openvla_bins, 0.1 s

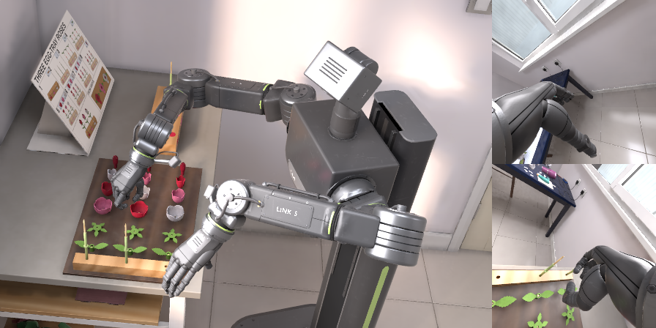R -290 102 1699, -10 75 65, -66 44 -61, 9, tips 14 24 90, 15 55 91, 5 37 62, -9 34 55, -18 33 50. L -115 219 1345, -10 75 65, 80 -33 50, 81, tips 13 10 103, 18 -89 104, 3 -90 105, -11 -90 102, -24 -88 86. Base. Camera 1402, 10 -75 -65

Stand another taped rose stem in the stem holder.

127 135 121 127 125 125 31 128 128 128 128 128 128 128 128 128 128 128 128 128 128 128 128 128 128 128 128 128 255 128 128 128 128 128 128 128 128 128 128 128 128 128 128 128 128 128 128
